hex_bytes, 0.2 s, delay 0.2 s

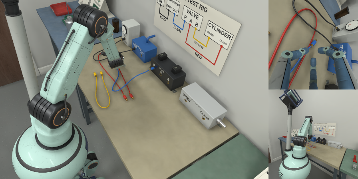R -91 864 1059, -3 65 76, 85 -38 36, 30, tips 0 -23 146, 20 12 146, -19 12 146. Base. Camera 924, 2 73 68, 100 -2 0

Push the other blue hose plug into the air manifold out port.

86684C9258C587D89ACA7800800800800800800800800800800800800
